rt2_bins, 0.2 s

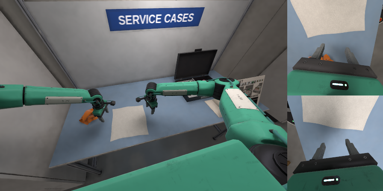R 550 -178 112, 1 0 -100, 97 24 0, 67. L 569 158 117, 0 0 -100, -93 38 0, 68. Base. Head -14 46. Camera 135 -20 721, 67 -17 -72, -25 -97 0

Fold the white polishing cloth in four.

0 126 142 116 127 129 101 94 126 116 114 128 127 155 96 128 128 128 128 128
